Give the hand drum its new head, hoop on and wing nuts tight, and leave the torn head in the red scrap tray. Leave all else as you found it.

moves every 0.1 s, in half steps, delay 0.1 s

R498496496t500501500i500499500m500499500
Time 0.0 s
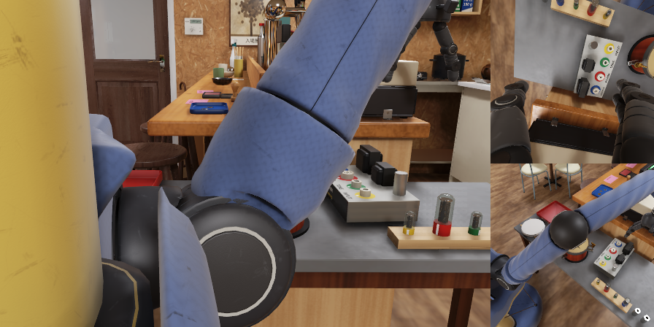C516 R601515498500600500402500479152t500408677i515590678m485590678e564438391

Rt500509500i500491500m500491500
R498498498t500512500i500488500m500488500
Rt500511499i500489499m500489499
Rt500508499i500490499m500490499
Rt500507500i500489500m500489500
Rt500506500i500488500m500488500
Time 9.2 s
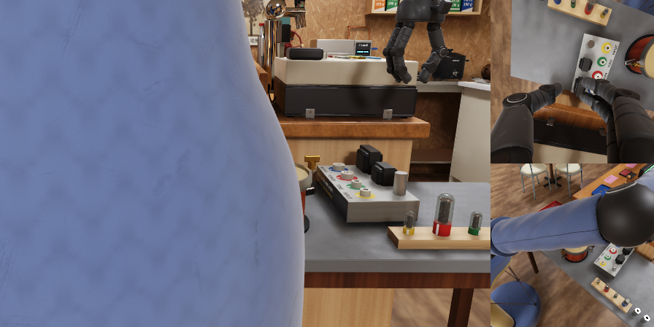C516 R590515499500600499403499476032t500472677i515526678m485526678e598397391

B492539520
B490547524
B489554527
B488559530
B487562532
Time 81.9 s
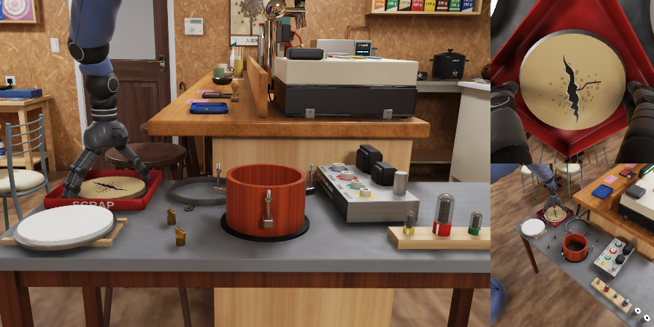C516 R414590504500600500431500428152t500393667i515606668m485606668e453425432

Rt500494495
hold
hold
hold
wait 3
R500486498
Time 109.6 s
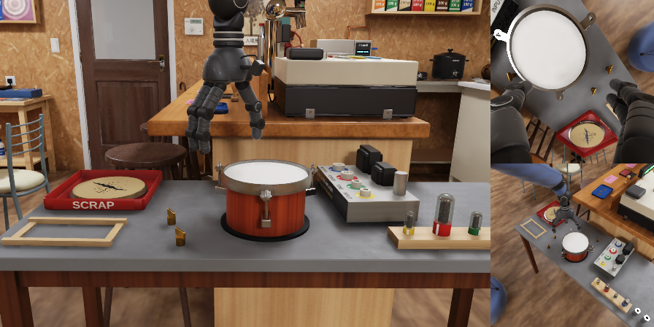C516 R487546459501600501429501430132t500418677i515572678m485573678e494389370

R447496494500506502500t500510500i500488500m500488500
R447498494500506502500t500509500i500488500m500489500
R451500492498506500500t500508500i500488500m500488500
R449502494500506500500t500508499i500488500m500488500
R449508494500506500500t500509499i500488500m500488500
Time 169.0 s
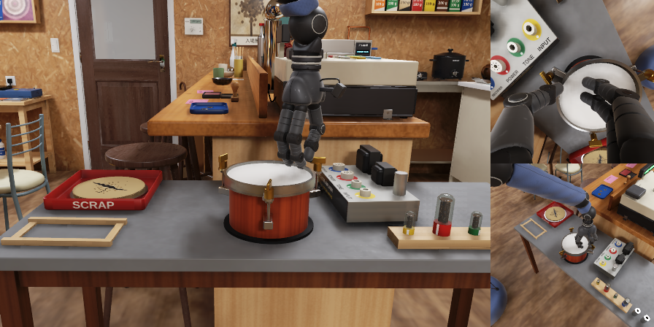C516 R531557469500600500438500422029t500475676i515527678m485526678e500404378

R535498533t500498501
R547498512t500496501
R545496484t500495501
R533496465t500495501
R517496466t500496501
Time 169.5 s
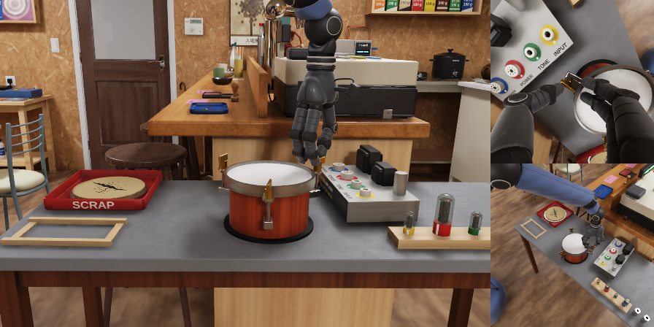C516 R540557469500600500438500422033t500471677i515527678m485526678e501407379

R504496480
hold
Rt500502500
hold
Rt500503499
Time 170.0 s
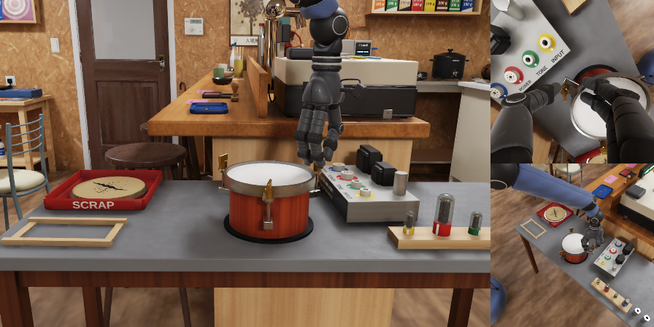C516 R541557467500600500438500422035t500469677i515527678m485526678e501406378

Rt500502499i500495500m500495500
R499500506500494500500
R497502516500488500500i500495500m500495500
R496504522500484500500i500495500m500494500
R498504520500484500500i500495500m500494500
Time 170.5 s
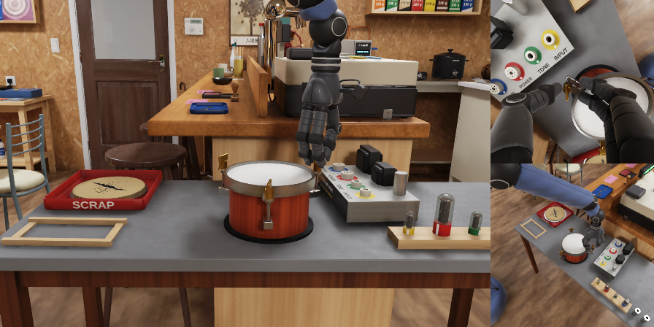C516 R541558470500600500444500417028t500471676i515521678m485521678e500408381

R499500512i500495500m500494500
R498496502502498500500i500494500m500494500
Ri500495500m500494500
Ri500494500m500494500
Ri500494500m500494500
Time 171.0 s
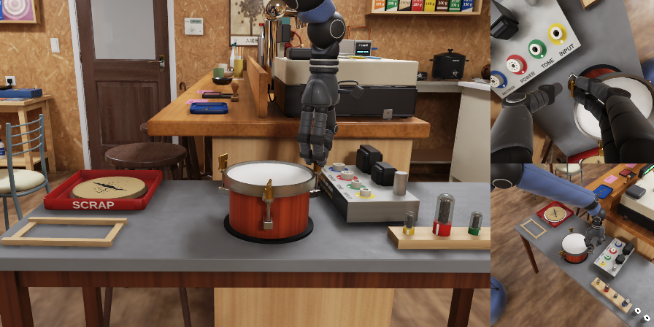C516 R540558472500600500447500415019t500471676i515512678m485512679e500409383

Ri500494499m500499499
Rt500501500i500498499m500497499
Rt500509498i500493497m500491496
Rt500519493i500486493m500483493
Rt500527489i500479490m500477489
Rt500520491i500481490
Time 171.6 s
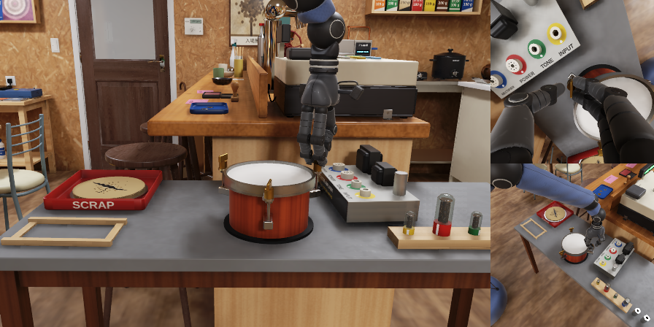C516 R540559472500600500447500415002t500483673i515507677m485508678e500409383

Rt500517493i500480490m500477489
Rt500516493
hold
hold
hold
R504494502502542498500
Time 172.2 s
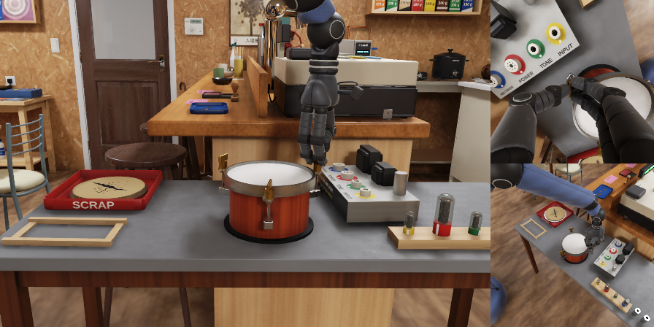C516 R540559472499600500447499415000t500485672i515507677m485507678e500409383

R504494502502584498500
R504494502500600500500
R504494500500602500500
R504494500500602498500e529546489
R506494499500602498500
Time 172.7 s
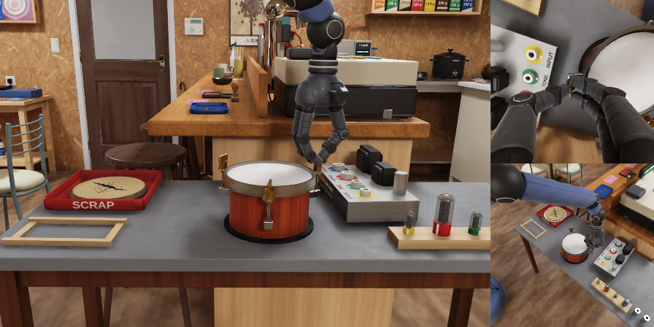C516 R540559472500600500400500496000t500485672i515506677m485507678e509418376

R504494498500602498500
R504494498500602500500
R504494498500602500500
R504494496500602498500
R502494496500602498500t500517492i500483492m500476488
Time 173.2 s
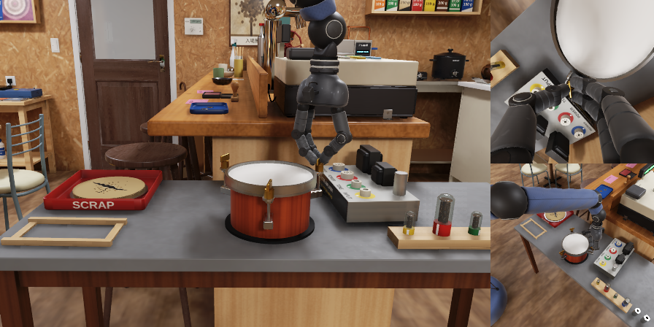C516 R540559473500600501439500579000t500484673i515503676m485509679e516428371

R500494496498594500500
R500496496498560500500t500519491i500488494m500474487
R498496496
R496496496500506500500i500492495m500472485
hold
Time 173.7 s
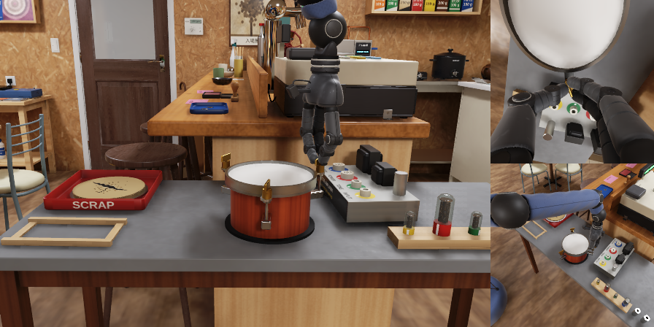C516 R541559472500600500470500595000t500482674i515500675m485510679e518432370

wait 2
Rt500521490i500493497
hold
Rt500517492i500495497m500477488
Rt500507497i500498498m500491496
Rt500499500i500501500m500501500
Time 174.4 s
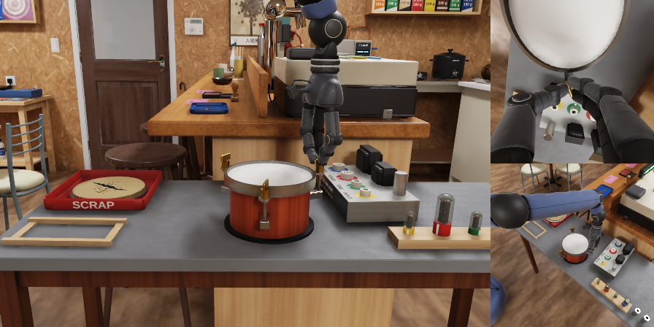C516 R541558472500600500470500595001t500482674i515500675m485510679e518432370

Rt500498500i500502500m500502500
Rt500497500i500503500m500503500
Rt500497500i500504500m500504500
Rt500486501i500521502m500517499
Rt500474502i500525503m500523499
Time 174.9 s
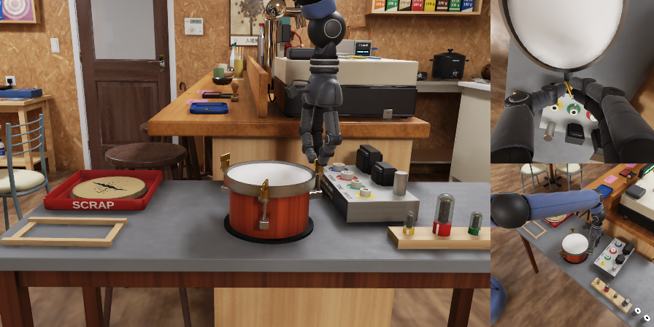C516 R540559472500600500471500596022t500472675i515512676m485521679e518432370

Rt500480502i500526503
Rt500492501i500518501m500511499
Rt500503500
Rt500506500i500505500
Rt500505500
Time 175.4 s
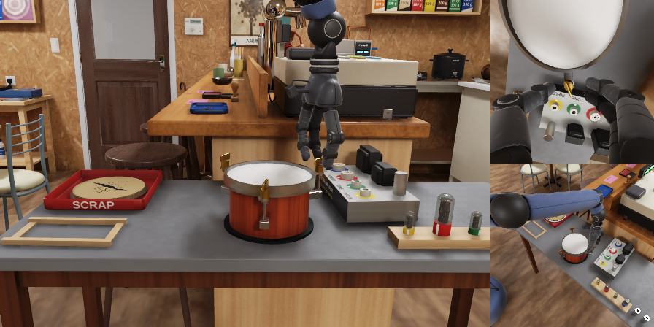C516 R540559472500600500471500596053t500460676i515534678m485536678e518432370

hold
Ri500501500
hold
R500494496
R500480496
R498464496
R498440498
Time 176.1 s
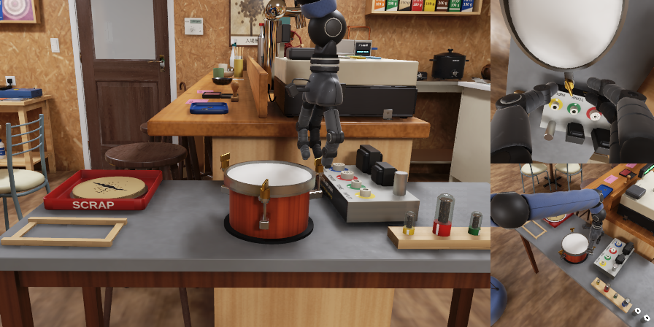C516 R541555472500600500471500596050t500463676i515536678m485536678e518430369

R498420496
R500410496
R500414496e485468507
R500430498e477462514
R498450498e475464518
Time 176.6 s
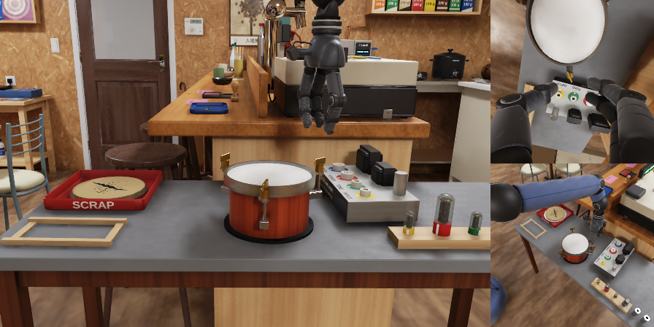C516 R541534472500600500471500596050t500463676i515536678m485536678e514419367

R498474498e483482517
hold
hold
R500496496
hold
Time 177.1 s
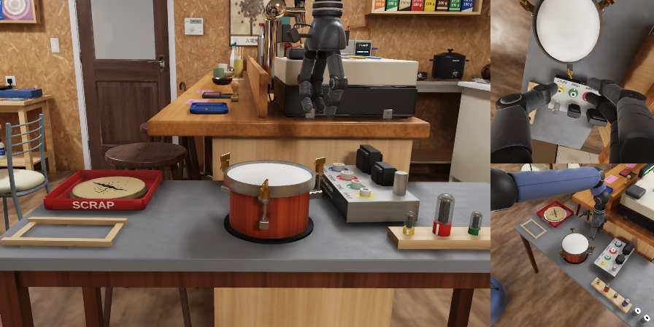C516 R541531472500600500471500596050t500463676i515536678m485536678e512415367

hold
hold
R500496496
hold
hold
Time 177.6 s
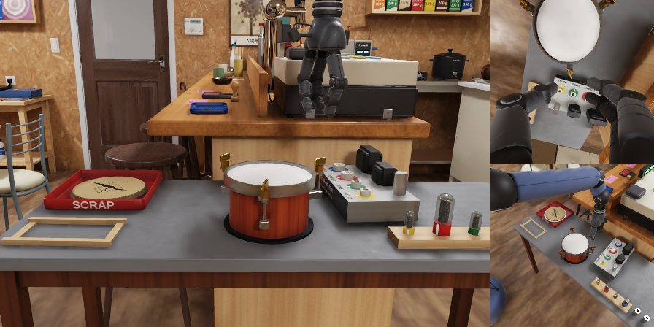C516 R540531472500600500471500596050t500463676i515536678m485536678e512415367

hold
hold
hold
hold
hold
